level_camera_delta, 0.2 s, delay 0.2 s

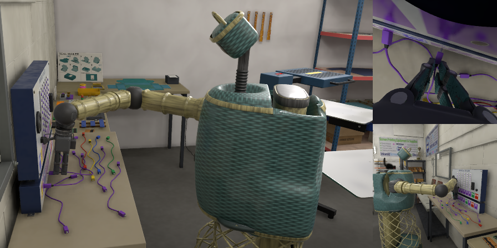R -466 634 1350, -12 99 -3, -26 0 97, 12. Base. Camera 694, 2 30 95, 100 -5 0

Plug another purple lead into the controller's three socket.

R491501497500500501488 B500500500
